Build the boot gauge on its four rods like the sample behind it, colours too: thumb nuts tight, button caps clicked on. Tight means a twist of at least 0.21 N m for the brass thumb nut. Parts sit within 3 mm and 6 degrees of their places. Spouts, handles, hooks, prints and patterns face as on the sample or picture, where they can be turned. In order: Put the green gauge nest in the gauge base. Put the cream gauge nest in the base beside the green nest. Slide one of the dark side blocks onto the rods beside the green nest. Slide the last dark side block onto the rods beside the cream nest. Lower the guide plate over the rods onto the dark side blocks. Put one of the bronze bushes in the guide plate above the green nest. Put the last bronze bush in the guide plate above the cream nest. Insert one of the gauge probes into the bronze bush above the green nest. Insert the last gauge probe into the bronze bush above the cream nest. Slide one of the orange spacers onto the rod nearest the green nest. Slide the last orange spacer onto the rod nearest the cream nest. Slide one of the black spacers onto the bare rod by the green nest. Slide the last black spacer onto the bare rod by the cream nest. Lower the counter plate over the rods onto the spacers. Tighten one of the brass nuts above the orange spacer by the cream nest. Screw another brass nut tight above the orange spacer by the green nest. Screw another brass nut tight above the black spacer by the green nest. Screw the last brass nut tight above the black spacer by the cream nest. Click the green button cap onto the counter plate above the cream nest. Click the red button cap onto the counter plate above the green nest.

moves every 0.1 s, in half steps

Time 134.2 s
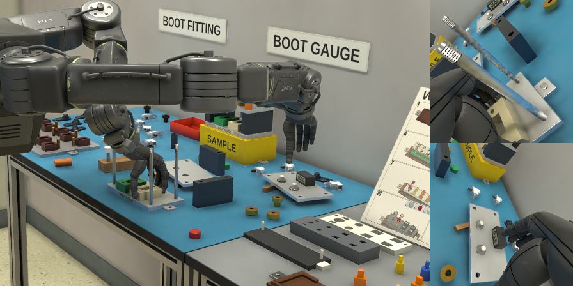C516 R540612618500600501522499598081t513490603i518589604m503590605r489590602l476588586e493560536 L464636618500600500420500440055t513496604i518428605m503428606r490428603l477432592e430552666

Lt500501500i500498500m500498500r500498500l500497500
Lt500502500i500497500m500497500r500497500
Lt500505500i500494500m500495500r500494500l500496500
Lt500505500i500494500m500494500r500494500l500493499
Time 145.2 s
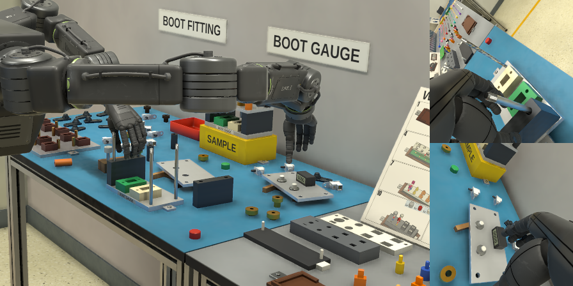C516 R540612619500600501522499598081t513490603i518589604m503590605r489590602l476588586e493560536 L447619642509599512444495582033t513483605i518438606m504438606r490438602l477436592e384555710

L545386478497500499500l500498500e526436478
L575400463
L605428450496502500500
L623456441496502500500
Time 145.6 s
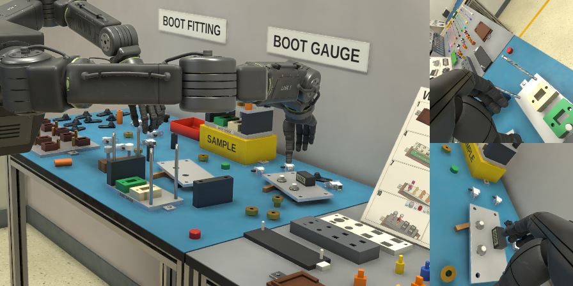C516 R540612619500600501522499598081t513490603i518589604m503590605r489590602l476588586e493560536 L460603636509599510444496583035t513485605i518437606m504436606r490436602l477434592e391545705

L630484437494502501500
L632506436e616524425
L630530437495500499500e610538419
L623550441495500499500e600552418
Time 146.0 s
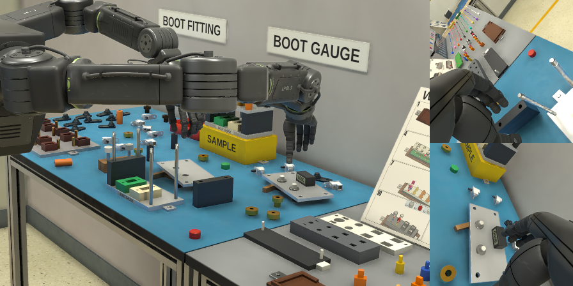C516 R540612619500600501522499598081t513490603i518589604m503590605r489590602l476588586e493560536 L482605626507599507445498583036t513485605i518437606m504436606r490436602l477434592e410548693

L607574449e585570424
L588588460e569576432
L556586474498500497500e547564449
L531572486e527548468
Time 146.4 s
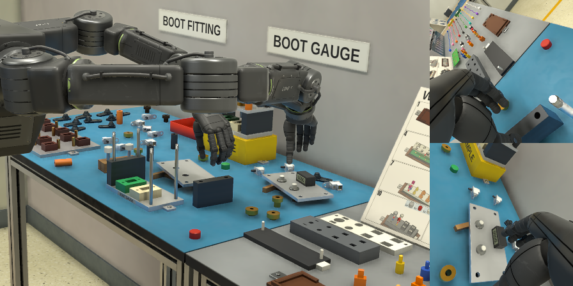C516 R541612618500600501522499598081t513490603i518589604m503590605r489590602l476588586e493560536 L496618619507600505445499584036t513485605i518437606m504436606r490436602l477434592e423559681

L510546494e512534486
Le504518495
hold
L497502502
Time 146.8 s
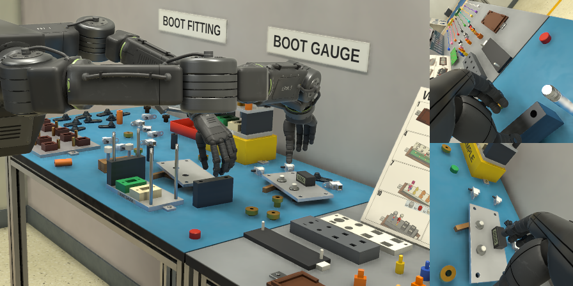C516 R540612618500600501522499598081t513490603i518589604m503590605r489590602l476588586e493560536 L497622618508600505445500583036t513485605i518437606m504436606r490436602l477434592e424562679

hold
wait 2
L496510500
L496520500
L496532500
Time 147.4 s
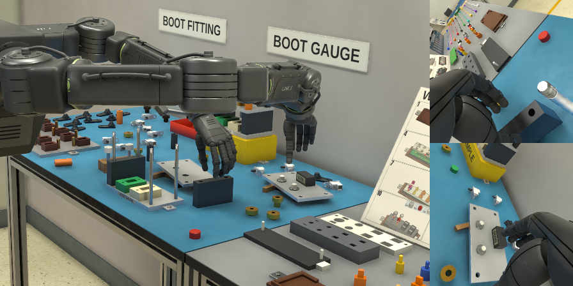C516 R540612618500600501522499598081t513490603i518589604m503590605r489590602l476588586e493560536 L497623618508600505445500583036t513485605i518437606m504436606r490436602l477434592e424563679

L497534502t500497500i500505500m500504500r500503500l500503500
L497530502t500494500i500507500m500506500r500505500l500505500
L497520502i500507500r500505500l500505500
L497510499t500495500i500507500m500506500r500505500l500505500
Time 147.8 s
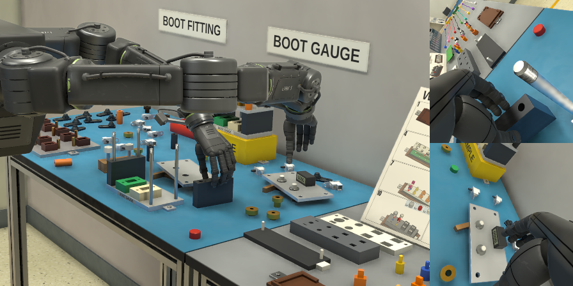C516 R540612619500600501522499598081t513490603i518589604m503590605r489590602l476588586e493560536 L497629619508600505445500584025t513480605i518443606m504441606r490440602l477439592e424566679

Lt500496500i500507500m500506500r500505500l500505500
L497500499t500496500i500507499m500506499r500506500l500505500
Lt500498500i500503499m500506499r500506500l500505500
Li500504499m500501500r500507500l500507500
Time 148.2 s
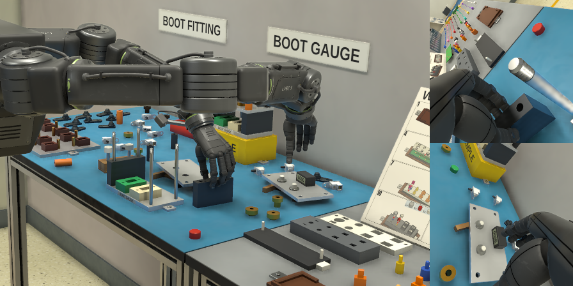C516 R540612618500600501522499598081t513490603i518589604m503590605r489590602l476588586e493560536 L497629618508600505445500583018t513479605i518448606m504447605r490447602l476445592e424567679

Lt501489497i499507498m500502499r500508500l501508500
Lt502479493i499512496m500503498r500503499
Lt503473490i499513495m500505497r500505498
Lt502475491i499513495m500505498r500506497l500501500
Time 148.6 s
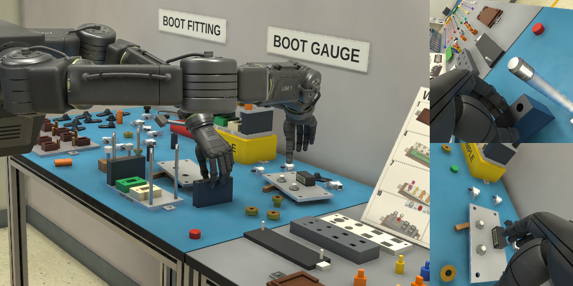C516 R540612618500600501522499598081t513490603i518589604m503590605r489590602l476588586e493560536 L497629619508600505445500584016t513477604i518449606m504448605r489448603l477452592e424567679

Li499514495r500505498l500501500
Li499515495r501505498
hold
L496496500
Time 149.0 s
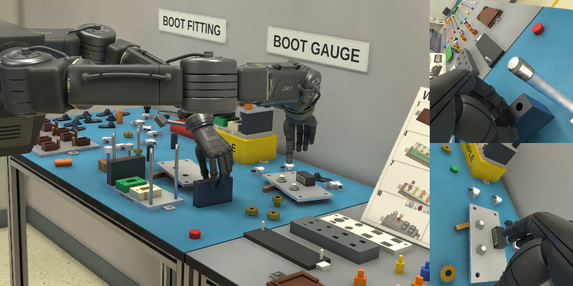C516 R540612618500600501522499598081t513490603i518589604m503590605r489590602l476588586e493560536 L497629619508600505445500584015t513477604i517449606m503448605r489449603l477453592e424567679

L496492500
L496480500
L497464499
L497436499
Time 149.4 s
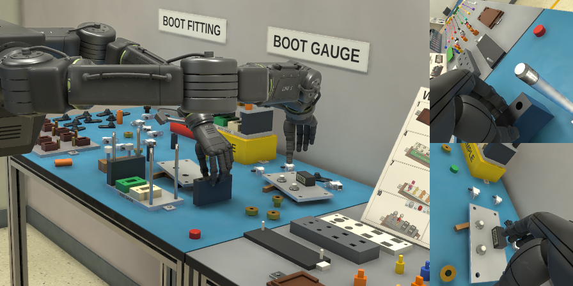C516 R541612619500600501522499598081t513490603i518589604m503590605r489590602l476588586e493560536 L497627619508600505445500583015t514477604i517448606m503448605r490449603l477453592e424565679

L495408499e497446502
L489380497
L479362496500498500500
L468356493500496500500
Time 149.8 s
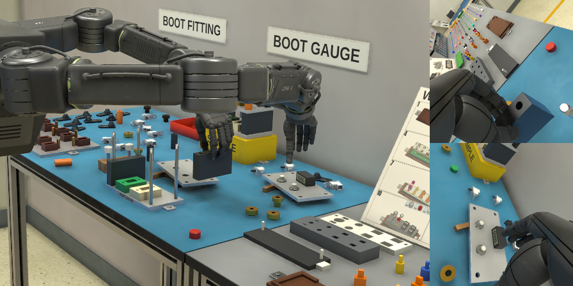C516 R541612618500600501522499598081t513490603i518589604m503590605r489590602l476588586e493560536 L496610618508600505445500583015t514477604i517448606m503448605r490449603l477453592e422555681

L452358489500494500500t500476491e470416513
L429374482500492500500e461414516
L407400476500490500500e451414519
L390450472500490500500e450432522
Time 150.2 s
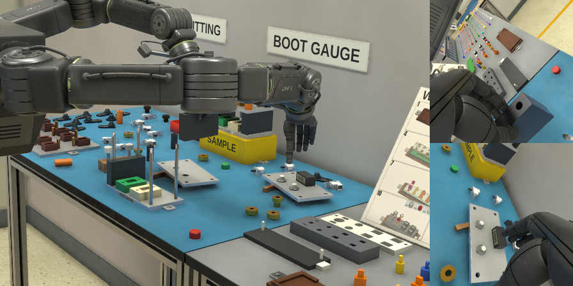C516 R541612618500600501522499598081t513490603i518589604m503590605r489590602l476588586e493560536 L487589616508599506441500581015t513477604i517448606m503448605r490449603l477453592e416541684

L389496473501490502500e456448519
L413528479501492502500
L444540487
L473530493t499477491i500516493
